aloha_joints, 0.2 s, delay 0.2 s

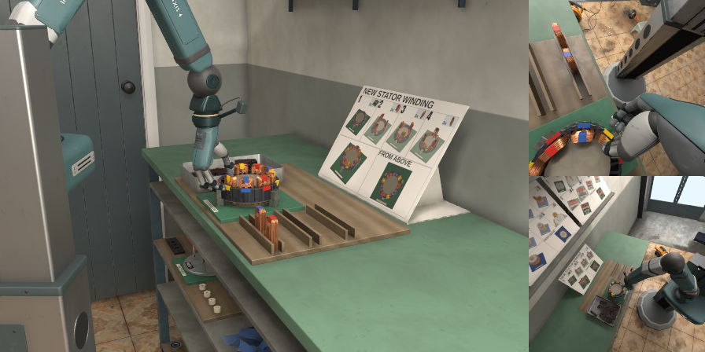R joints 53 28 126 26 169, 305 -341 96, 45 -40 -80, -59 53 -61, 28, tips 15 24 125, 24 67 125, 6 67 125. Torso joints 716. Base. Camera -870 -470 462, 96 3 -29, 3 -100 -1
[0.929, 0.490, 2.192, 0.456, 2.943, 0.29, 0.015, 0.024, 0.125, 0.024, 0.067, 0.125, 0.006, 0.067, 0.125, 0.716, 0.000, 0.000, 0.000]

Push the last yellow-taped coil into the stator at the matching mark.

[0.949, 0.389, 2.191, 0.561, 2.849, 0.30, 0.015, 0.025, 0.125, 0.024, 0.070, 0.125, 0.006, 0.069, 0.126, 0.716, 0.000, 0.000, 0.000]
